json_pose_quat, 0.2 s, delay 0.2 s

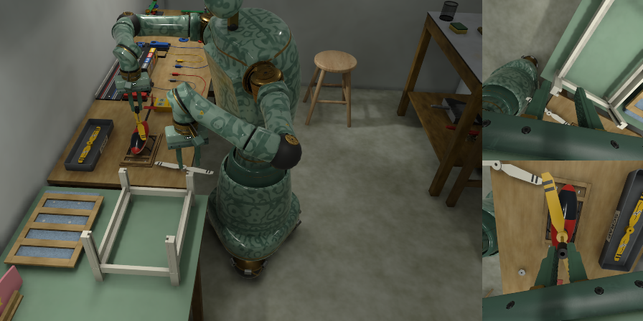R 473 -40 944, 0 0 -100, 99 -10 0, 15. L 417 362 983, 0 1 -100, 98 -18 0, 38. Base. Camera 681 1242 1768, -33 -68 -65, -91 42 2
{"right": {"position": [0.473, -0.040, 0.944], "rotation": [0.000, 0.743, 0.669, 0.002], "gripper": 0.015}, "left": {"position": [0.417, 0.362, 0.983], "rotation": [0.005, -0.768, -0.640, -0.004], "gripper": 0.038}, "base": [0.000, 0.000, 0.000]}

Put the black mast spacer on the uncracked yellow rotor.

{"right": {"position": [0.474, -0.040, 0.937], "gripper": 0.012}}
